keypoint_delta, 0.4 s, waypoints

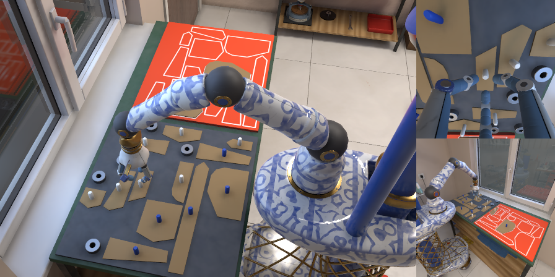R -222 1156 770, 0 100 0, -76 0 65, 30, tips 0 -23 146, 20 12 146, -20 12 146. Base. Camera 1233, 0 78 62, 100 0 0

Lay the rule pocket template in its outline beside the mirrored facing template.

R501509501495501503503501497t500504500i497498500m504498500 B500500500
